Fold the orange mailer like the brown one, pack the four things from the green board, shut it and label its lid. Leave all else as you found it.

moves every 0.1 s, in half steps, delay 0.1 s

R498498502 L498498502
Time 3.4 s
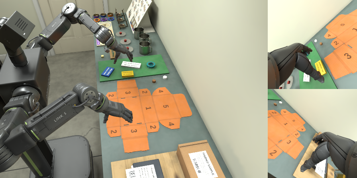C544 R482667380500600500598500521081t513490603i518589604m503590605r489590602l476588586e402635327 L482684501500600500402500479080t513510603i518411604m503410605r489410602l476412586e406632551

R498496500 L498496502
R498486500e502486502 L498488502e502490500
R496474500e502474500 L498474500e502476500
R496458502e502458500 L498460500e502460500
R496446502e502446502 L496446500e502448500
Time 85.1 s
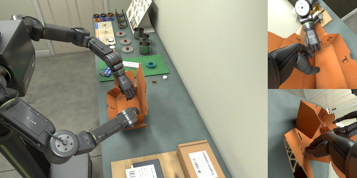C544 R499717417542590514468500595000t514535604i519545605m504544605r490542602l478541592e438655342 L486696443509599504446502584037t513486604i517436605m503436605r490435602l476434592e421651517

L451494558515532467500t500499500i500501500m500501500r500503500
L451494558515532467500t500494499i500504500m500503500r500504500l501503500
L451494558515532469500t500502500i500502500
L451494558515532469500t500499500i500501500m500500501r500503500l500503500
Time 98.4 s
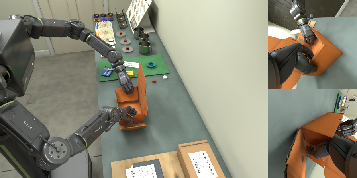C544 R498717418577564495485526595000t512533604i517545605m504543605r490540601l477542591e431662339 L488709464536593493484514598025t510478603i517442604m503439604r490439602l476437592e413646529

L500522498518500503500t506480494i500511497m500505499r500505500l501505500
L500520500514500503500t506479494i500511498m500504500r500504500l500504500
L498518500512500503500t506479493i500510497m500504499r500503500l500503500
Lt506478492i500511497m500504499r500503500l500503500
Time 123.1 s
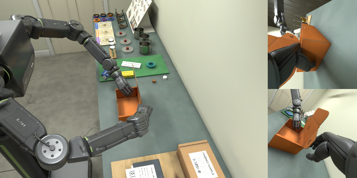C544 R507689402510594533518466592021t513522604i518556605m503556605r489557603l477559592e437645331 L489717466557582496484516597004t510467602i519452604m503450604r489448602l476446592e410649530

R454504548
R464504550i501502501
R478502539i501503501
hold
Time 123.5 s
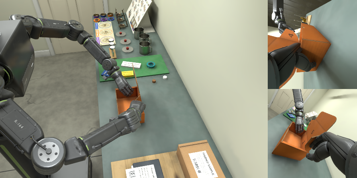C544 R499689409510594533518466592021t513522604i517555605m503556605r489557603l477559592e435645329 L489717466557582496484516597004t510467602i519452604m503450604r489448602l476447592e410649530

hold
Ri501502500
hold
hold
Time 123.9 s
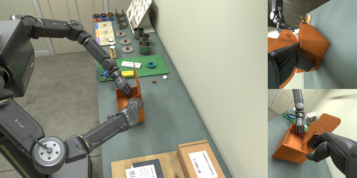C544 R498689412510594533518466592021t513522604i518557605m503556605r489557603l477559592e436645329 L489717466558581496484516597004t510467602i519452604m503450604r489449602l476448592e410649530

R468502495t500499500i501503500m500502500r500501500l500501500e487490477 Lt506474486i498514494m501507497r501503499
R438502493t500497500i501505500m500504500r500503500l500503500e472484457 Lt507473486m501508497
R420504504494498500500t500496500i500506500
R427508523486498501500i500506500
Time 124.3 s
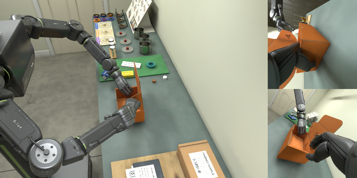C544 R493689411510594533518466592026t512521604i518559605m503559605r489559603l477561592e434644327 L489717466558581496484516597003t510467602i517452604m503450604r490449602l476448592e410649530

R459512556478496499500t500496500m501505500r500504500l500504500
R488516583470496499500i500501500m501505501
R509518602466494500500t500494500i499502500m500506500r500506500l500505500
R519518607464494500500t500497500i499501500m500502500r500505499l500503500
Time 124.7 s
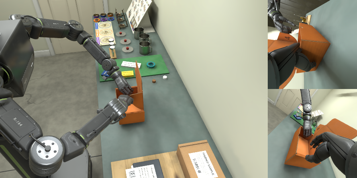C544 R486692419510597522516477596034t512517604i518564605m504564605r489562602l477565592e436641327 L489717466558581496484516597003t510467602i517452604m503451604r490449602l476448592e410649530

R521524607462494498500t500494500i500505500m500504500r501509499l500505500e572482621
R521534601464494498500i500504500r500505500l500505500
R515562573474496497500r500502500
R510590544l500502500
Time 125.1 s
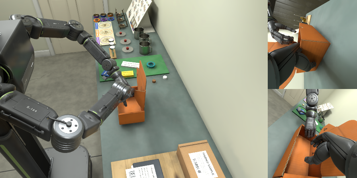C544 R489696434510599503513496599044t512511604i518568605m504568605r490570602l477570592e447639345 L489717466558581496484516597003t510467602i517452604m503451604r490449602l476448592e410649530

R505614516r500499500
R502618504l500499500
R500598500l500499500
R500570500 Lt505479490i500511496m500506498
